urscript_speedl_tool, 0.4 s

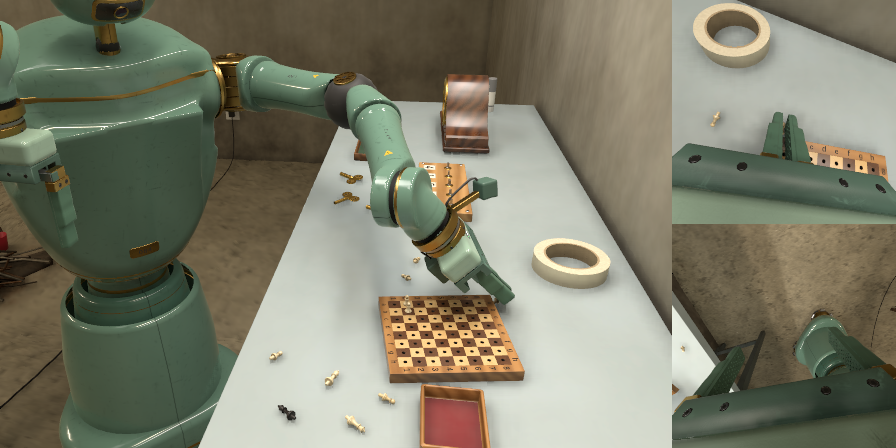R -373 316 601, 0 100 0, -97 0 22, 110. L 229 454 670, 71 71 2, 2 1 -100, 6. Camera 1283, 0 46 89, 100 1 0

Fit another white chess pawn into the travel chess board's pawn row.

speedl(in_tool([0.000, 0.000, 0.000, 0.00, 0.00, 0.00]), a=5) # right
rq_move(0) # right
speedl(in_tool([-0.005, -0.001, -0.037, 0.00, -0.01, 0.00]), a=5) # left
rq_move(239) # left
